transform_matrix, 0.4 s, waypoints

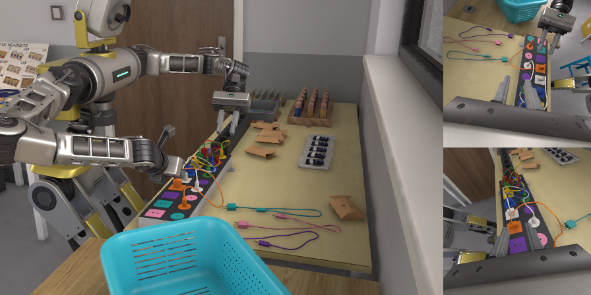R 321 -155 853, 7 82 -56, 100 -8 0, 34. L 424 17 930, -3 -69 -72, -100 3 1, 30. Base. Camera 699 -1176 1320, -22 91 -34, 97 23 0
right matrix: 0.047 0.997 0.067 0.321 0.560 -0.082 0.825 -0.155 0.827 -0.002 -0.562 0.853; gripper: 0.034
left matrix: -0.018 -0.999 -0.027 0.424 -0.719 0.031 -0.694 0.017 0.695 0.007 -0.719 0.930; gripper: 0.030
base: 0.000 0.000 0.000

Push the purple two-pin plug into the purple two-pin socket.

right matrix: 0.354 0.905 0.236 0.387 0.735 -0.425 0.529 -0.220 0.579 -0.014 -0.815 0.890; gripper: 0.037
left matrix: -0.018 -1.000 -0.018 0.493 -0.685 0.025 -0.728 0.034 0.729 -0.001 -0.685 0.902; gripper: 0.060
